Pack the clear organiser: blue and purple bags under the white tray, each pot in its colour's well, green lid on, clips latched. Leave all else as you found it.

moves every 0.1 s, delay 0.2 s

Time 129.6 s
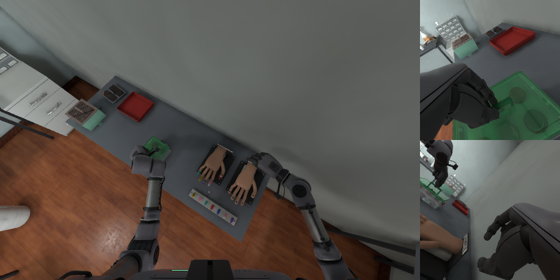C569 R550680290462581546436442550017t515524624i522569625m505544574r489540566l473537560e595640179 L412700307509598516580503440004t515462625i521443625m505443625r488457556l472460551e440656203 E500569

hold
L500501500
L500503500
L500506500
L500509500
L500512499500500500500
L500515499
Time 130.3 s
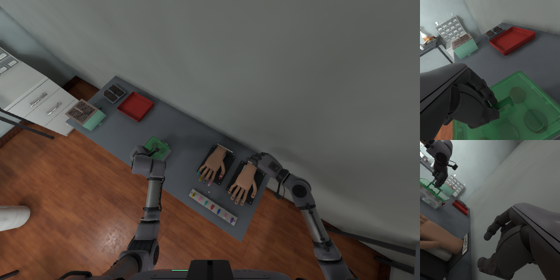C569 R550680290462581546436442550017t515524624i522569625m505544574r489540566l473537560e595640179 L412701307509598517580503441004t515462625i521443625m505444625r488457556l472460551e440655203 E500569

L501517499t504465483i499514494m500515492
L501516498
L501514498
L501509497
L502503497
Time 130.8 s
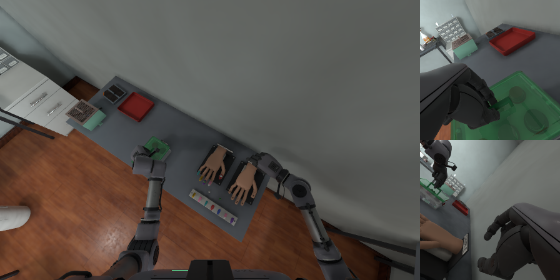C569 R550681290462581546436442550017t515524624i522569625m505544574r489540566l473537560e595640179 L412702308509598518580504440004t515464625i521445624m505446623r488457556l472460551e440656203 E500569

L502499498
L501496498
L501494499
L500493500
hold
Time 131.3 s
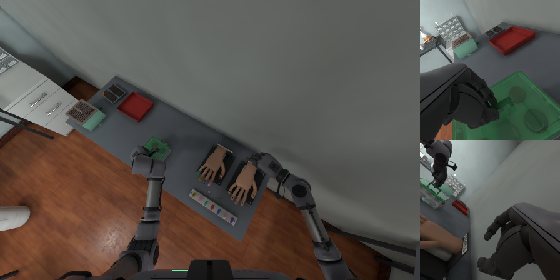C569 R550680290462581546436442550017t515524624i522569625m505544574r489540566l473537560e595640179 L412701307509598517580503441004t515463625i521444624m505445624r488457556l472460551e440656203 E500569

hold
hold
hold
hold
hold
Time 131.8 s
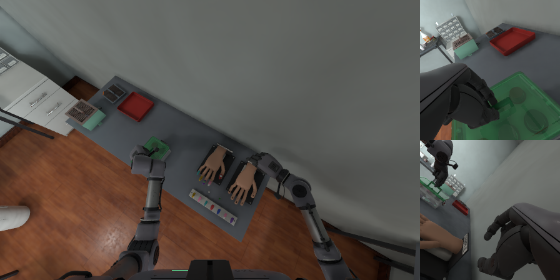C569 R550680290462581546436442550017t515524624i522569625m505544574r489540566l473537560e595640179 L413700307509598517580503441004t515463625i521443624m505444624r488457556l472460551e440656203 E500569

hold
hold
hold
hold
Lt505465483i499515494m500516492
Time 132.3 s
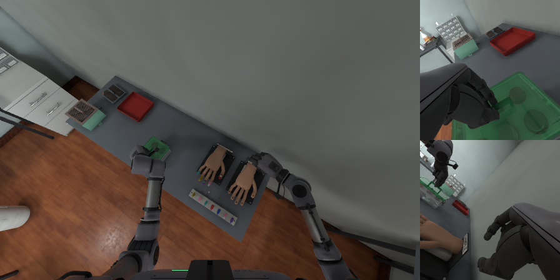C569 R550680290462581546436442550017t515524624i522569625m505544574r489540566l473537560e595640179 L412700307509598517580503441004t515463625i521443624m505444624r488457556l472460551e440656203 E500569

hold
hold
hold
hold
hold
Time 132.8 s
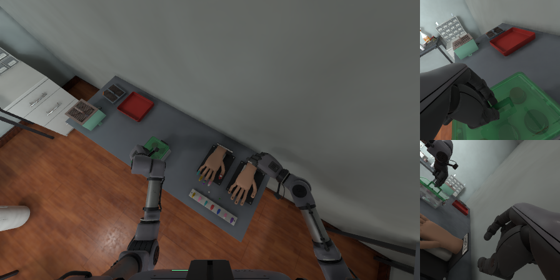C569 R550680290462581546436442550017t515524624i522569625m505544574r489540566l473537560e595640179 L412700307509598517580503441004t515463625i521443625m505444625r488457556l472460551e440656203 E500569

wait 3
L499498500500503500500
L498497499500508500500
L496497497500513500500
L496497496500517500500
L495498497500519500500
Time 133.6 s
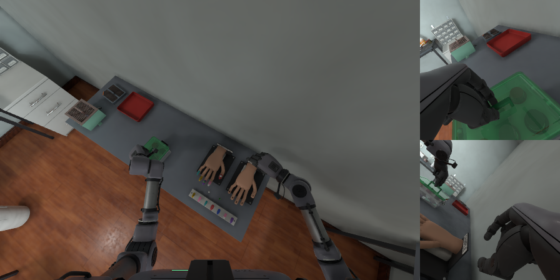C569 R550680290462581546436442550017t515524624i522569625m505544574r489540566l473537560e595640179 L412699307510598516576503435004t515463625i521443625m505445625r488457556l472460551e438655202 E500569

L495498497500520500500t505466484m500517491
L496499497500518500500
L497501497501514500500
L498504498500508500500
L499505500
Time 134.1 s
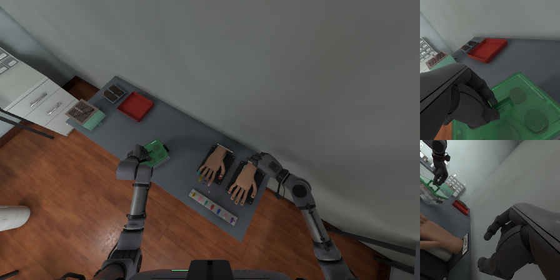C569 R550680290462581546436442550017t515524624i522569625m505544574r489540566l473537560e595640179 L410699305514598512551503414004t515463625i521444625m505445625r488457556l472460551e427654197 E500569

L500503501
hold
hold
L500500500t503473489i499511495m500513493
L500501500t501491497i500504499m500504498
L500501499500501499500t500501500i500499500m500499500
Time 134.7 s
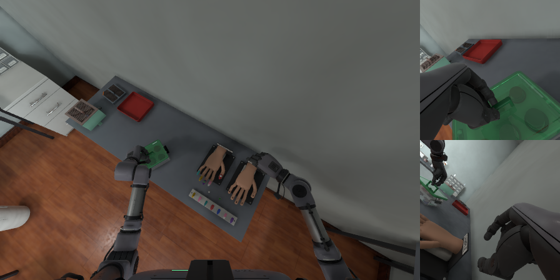C569 R550680290462581546436442550017t515524624i522569625m505544574r489540566l473537560e595640179 L410701305515598511547503412004t515463625i521444625m505445625r488457556l472460551e424653196 E500569

hold
L500500499500500500500i500499500m500499500
Lt500500499i500499500m500499500
L500500500t500502500i500497500m500497500
Lt500507499i501492500m500493500r500501503l500501502
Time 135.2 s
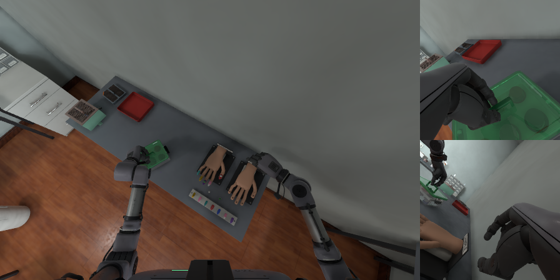C569 R550680290462581546436442550017t515524624i522569625m505544574r489540566l473537560e595640179 L410701304515598511547503412008t515466626i521442625m505443625r488457556l472460551e424653196 E500569

Lt500509499i501489500m500490500r500501505l500501504
L500499500t500509499i501489500m500490500r500501505l500501504
L500491500t500505500i501494501r500501505l500501505
L500483500i500498500r500501505l500501504
L500480500i500501500r500502504l500501504
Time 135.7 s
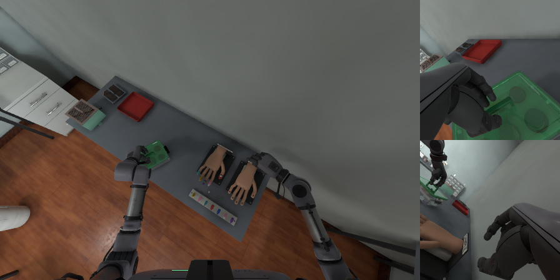C569 R550680290462581546436442550017t515524624i522569625m505544574r489540566l473537560e595640179 L410701304515598511547503412027t515474624i522431625m505433625r488458560l472461554e424653196 E500569

L500484500i500502500r500501503l500501502
L500491500
L500496500
hold
hold
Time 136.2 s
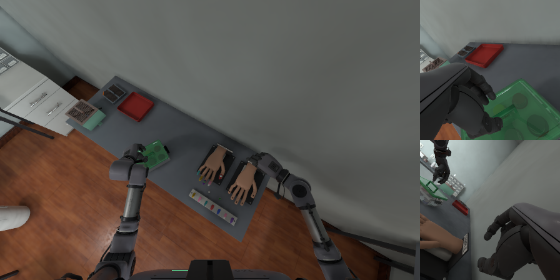C569 R550680290462581546436442550017t515524624i522569625m505544574r489540566l473537560e595640179 L410694304515598511547503412031t515476625i523430625m505430625r489460566l473462559e422653196 E500569

B500501501
B503503507
B509507520
B516513535
B521518549
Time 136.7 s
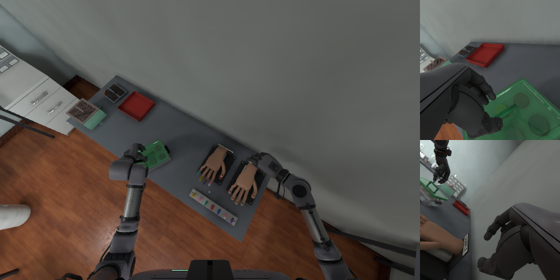C569 R550680290462581546436442550017t515524624i522569625m505544574r489540566l473537560e595640179 L410693304515598511547503412031t515476625i522431625m505430625r489460566l473462559e422653196 E500569

B525522559
B529526568
B531529575
B533531580
B532529578
